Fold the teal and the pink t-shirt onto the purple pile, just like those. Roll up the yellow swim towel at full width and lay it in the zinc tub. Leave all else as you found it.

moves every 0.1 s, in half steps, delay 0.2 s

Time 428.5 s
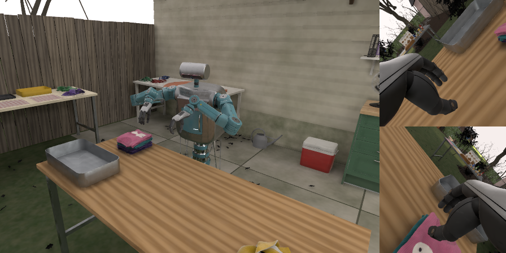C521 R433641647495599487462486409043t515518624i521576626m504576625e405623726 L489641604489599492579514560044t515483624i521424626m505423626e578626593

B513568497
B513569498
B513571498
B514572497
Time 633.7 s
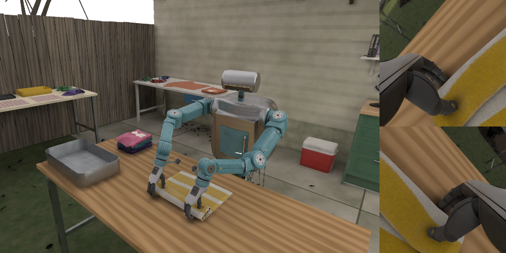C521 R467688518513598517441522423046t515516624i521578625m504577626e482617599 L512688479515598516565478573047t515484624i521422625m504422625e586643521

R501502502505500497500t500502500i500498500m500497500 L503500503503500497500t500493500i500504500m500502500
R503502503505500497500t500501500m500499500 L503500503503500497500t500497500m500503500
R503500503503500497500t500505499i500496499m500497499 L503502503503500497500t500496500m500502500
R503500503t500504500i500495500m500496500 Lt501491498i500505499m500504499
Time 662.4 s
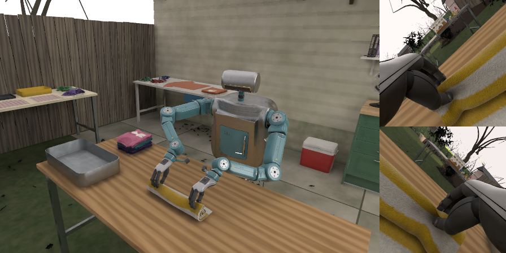C521 R467680519477593471443463426009t516537623i521560625m504562625e470620618 L513680480475593472562537569012t515466623i521439624m504438624e611664524

R520502525489500509500e495512515 L522502525489500509500
R515502519492500506500 L517502520492500506500
R511502514494500505500 L511502514494500505500
R506502508 L504500507
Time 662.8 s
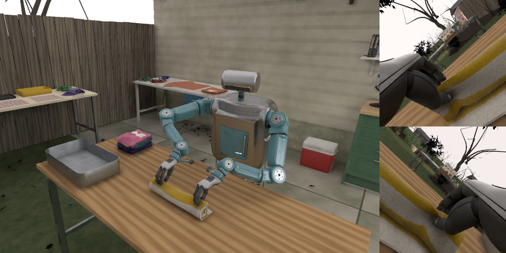C521 R472680524471588462447452430009t516537623i521560625m504562625e468623621 L518680485468588464558548565012t515465623i521439624m504438624e618669528

hold
hold
hold
hold
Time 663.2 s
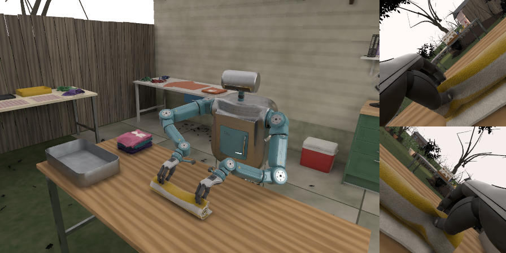C521 R473680525470587460447450431009t516537623i521560625m504562625e468624622 L518680487467587463557550565012t515465623i521439624m504438624e619670529

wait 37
R503502503497500503500 L505502504498500501500
R506504508493500504500 L508504509494500505500
R512508516489500507500 L512508514489500509500
R517510522486500511500 L517510520486500511500
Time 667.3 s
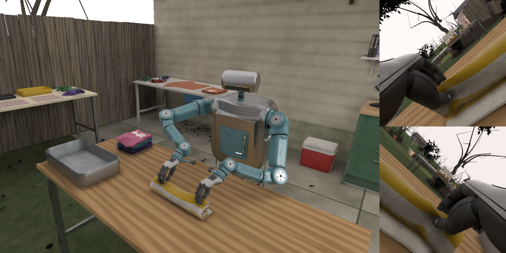C521 R473680526468585458448448432009t516537623i521560625m504562625e468625622 L519680487465585461557552564012t515465623i521439624m504438624e620671530

R520514525486502512500 L520514525486500512500
R521516527486502512500e504526507 L521514527486500512500
R521518527486500511500e506526508 L523518528486500512500
R521518527487498509500e506526508 L521518527488500511500
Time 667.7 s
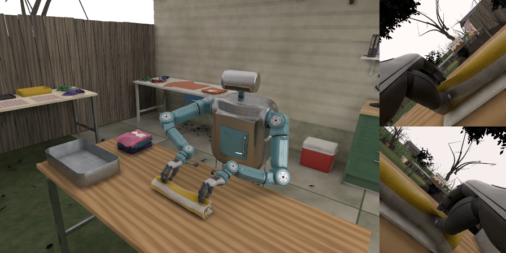C521 R477682530461578450453437438009t516537623i521560625m504562625e469631625 L523682492458578453552563558012t516465623i521439624m504438624e627676537

R517514522490500505500 L517514522492500506500
R511508514 L511508514497500503500
R505504506 L507502506500500500500
R503502503504500499500 L503500503503500497500e505494491
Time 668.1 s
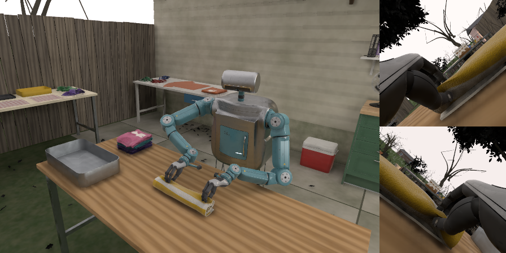C521 R480685535458572445456431443009t516537623i521560625m505562625e470635626 L526685496454572448548569554012t516465623i521439624m504438624e632679543

R503500503507500496500 L501500502506500495500i500508498
R501498502508500494500 L501500502508500494500
R499498502508500494500t500506499i500495499m500497499 L501500502509500492500t501491497
R502498501509500492500t499498500i500501500m500501500 L502500501509500492500m500503499
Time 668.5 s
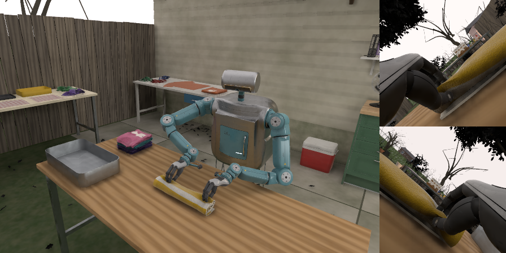C521 R481685535460575448454434440009t516537623i521560625m505562625e470634626 L527685497456575451550566556012t516465623i521439625m504438624e633678541

R502500501511500493500t499493501i500505501m500504500 L500500500509500490500t500494499i500504499m500501500
R500500500511500491500i500504500m500502500 L500498500511500491500t500502500i500499500m500498500
R498498499511500491500t499490501i500508500m499506500 L500498500511500491500t499509501i500492501m500493501
R500498500513500491500t500495500i500505500m499503500 L502498501511500491500t499506501i500495501m500496501
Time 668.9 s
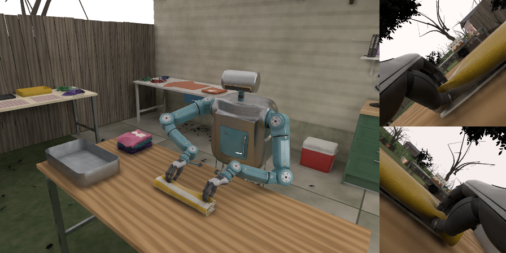C521 R481685536464581453451441436019t515531624i521564625m505565625e469632627 L527685497461581456554559560014t516467624i521439625m504438624e631676538

R501498502513500491500t500493500i500509500m499508500 L502498501511500491500t500510501i500491500m500491501
R501498502511500491500t500498500i500505500m500504500 L501498502512500489500t500504501i500496500m500496501
R501496502511500491500t500494500i500510500m500509500 L501496502512500489500t500507500i500491499m500490500
R501496502514500489500t500497500i500506500m500505500e495476494 L501496502514500489500t500501500i500496500m500495500
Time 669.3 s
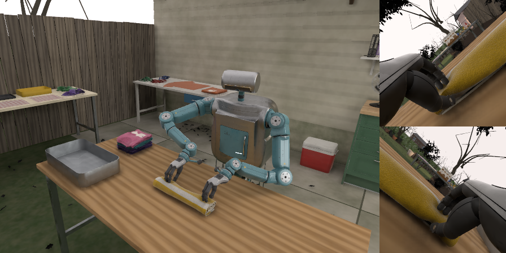C521 R482685536470587461447450431034t515523624i521572625m504572625e468629627 L528685498467587463558550565032t515477625i521430625m504430625e629675536

R503494503515500490500t500494500i500509500m500509500 L501494502514500488500t500505500i500491500m500494500
R503492503516500488500i500505500m501505499 L501492502514500488500t500502500i500496500m500499500
R502490501517500486500t500494500i500506500m501507499 L501490502515500486500t500507500i500495500m500496500
R500488500517500486500i500500501m500501500 L500488500517500484500t500503500i500501500m500499500
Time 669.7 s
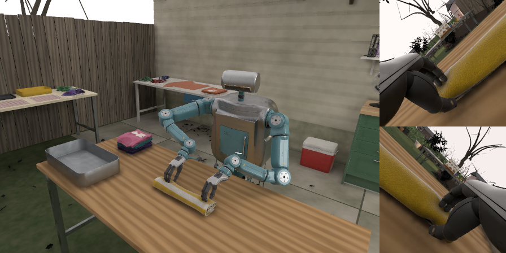C521 R483683537477593470444462427048t515518624i521581625m504581625e467624626 L529684499475592472561538569043t515481625i521422625m504423625e625673533

R495482494519500485500t501496500i500499500 L495482494519500485500t500506500i500498500m500496500
R490476491522500483500t501496500i500499500m500499501 L492476491520500483500t500502500i500499500m500498500
R488468486524500482500 L489468486523500480500t500504500i500497500m500496500
R487462481524500482500t500497500i500502500m500501500 L486464483523500480500t500502500m500498500
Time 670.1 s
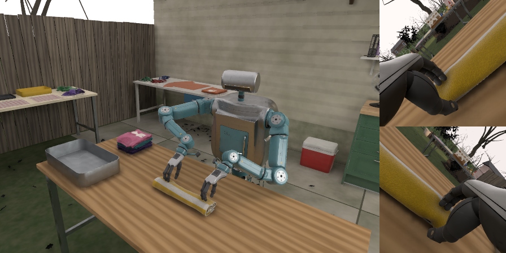C521 R482680537487598483440479422053t515513624i521581625m504582625e466618625 L528680498486598484565521573051t515486625i521420625m504420626e617670529

R483466478524500482500m500501500e508456473 L483468480523500480500t500503500i500497500m500497500
R483476478522500483500t500498500i500502500m500502500 L483476480520500481500i500498500
R483488480519500485500 L483486480517500484500t501503500i500498500m500498500e457458477
R485498479517500486500t500498500i500502500m500502500 L483498480516500488500i500498500m500498500e470458474
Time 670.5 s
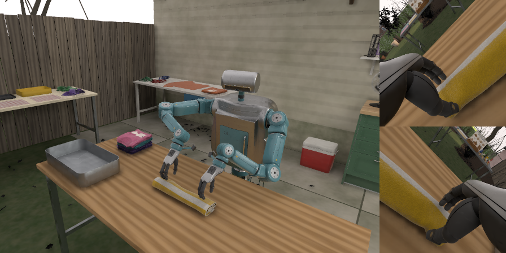C521 R479674533500600500439500421058t515510624i521583625m504583625e468610620 L526674495501600500567499575057t515489625i521417625m504417625e605661523

R482506476514500488500 L482506478514500489500e476458474
R480512475514500489500 L480510475512500489500t500502500m500498500e478458477
R482516478511500493500 L480516475509500490500i500499500e479466486
R483518480507500496500 L483516478508500494500e483472489
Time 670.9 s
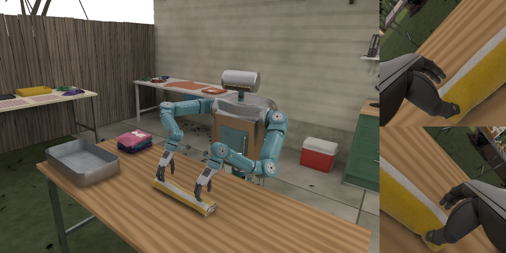C521 R476674529510599512440515421061t515509624i521585625m504585625e471610614 L522675491510599511566485574061t515491625i521416625m504415625e599652518

R488516486505500497500 L488514484505500497500e490480491
R490510491503500497500 L491512489502500499500e496486493
R495506494
L499502498
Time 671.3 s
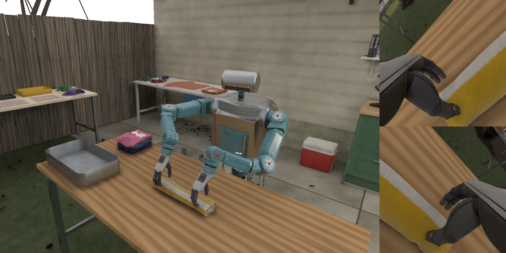C521 R473677526513598516441521422061t515509624i521585625m504585625e473612609 L519678488514598515565479573062t515492625i521415625m504414625e596647516

hold
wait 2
R498502501t500499500i500501500m500501500 L497502503501500498500
R496504501502500501500 L494504507i500499500
R493508502504500499500 L489508509502500499500
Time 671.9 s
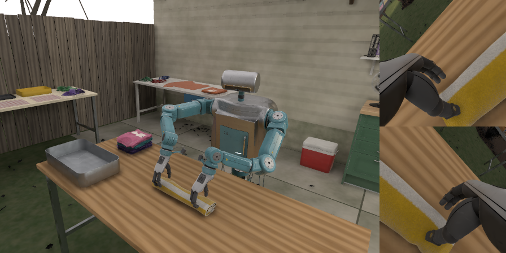C521 R473678526513598516441521422061t515509624i521585625m504585625e473612609 L519678488514598515565479573062t515492625i521415625m504414625e596647516

R493512504505500497500 L486512512505500497500
R495514503506500495500 L486514511506500495500
R495516503506500495500 L491516510506500495500
R500520500506500495500 L496522505506500495500
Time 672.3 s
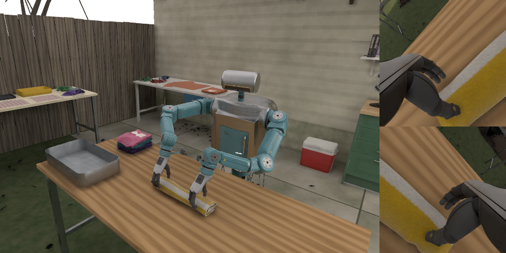C521 R472680526514597519441524423063t515508624i521586625m504586625e474613608 L517680490516597518565476572063t515492625i521414625m504414625e593646517

R500524500506500495500 L499524502506500495500
R500522500506500495500 L502522501506500495500
R499520502 L501520502503500497500
R502516501502500499500 L499516502503500497500
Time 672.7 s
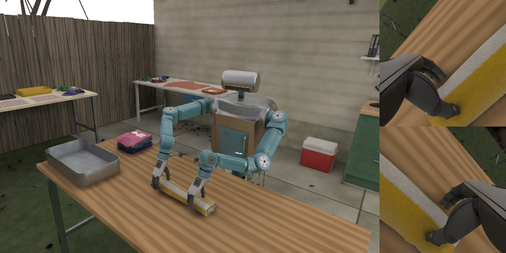C521 R471684527518596523442529424063t515508624i521586625m504586625e476616606 L516684491519596522564471571063t515492625i521414625m504414625e591646519

R500512500502500499500 L500512500t500500499
R500506500 L500506500t500500499
hold
hold
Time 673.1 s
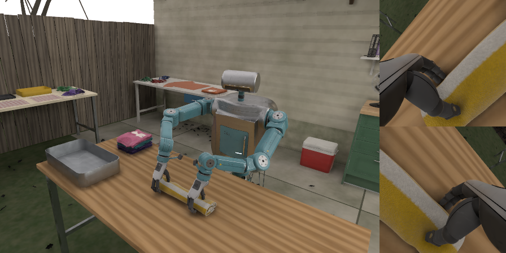C521 R472687527519595525442531425063t515507624i521586625m504586625e477618605 L516687491521595524563468571063t515493624i521414625m504414625e590646519

hold
R498500499502502499500t500501500i500499500m500499500 L500502500501500498500t499499500i500501500
R500500500t500503500i500497500m500497500 L502502501502500499500t500497501i500503500m500502500
R501502502503500497500t500505500m500499500 L502502501503500497500t500493500
R503502503505498497500t500502500m500498500 L504502501505500497500t500496500
